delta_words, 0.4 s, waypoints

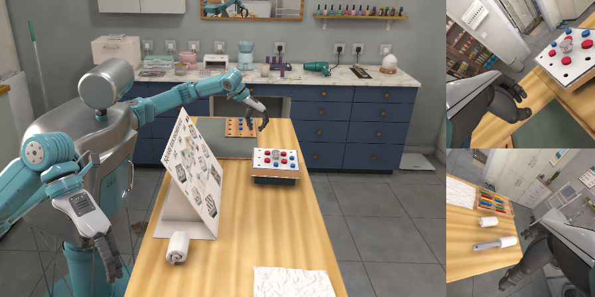R -229 515 573, 0 100 0, 71 0 -71, 96, tips 15 -12 123, 21 106 124, 4 106 125. L 142 635 1496, 0 100 0, -100 0 5, 22, tips 16 -28 124, 24 -66 125, 7 -65 125. Base. Camera 1588, 0 44 90, 100 -1 0

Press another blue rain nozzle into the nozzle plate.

R down 1 tipaway 0 L left 33 down 16 away 144 ccw 12 close 1t500500500i500500500m500500500 B500500500
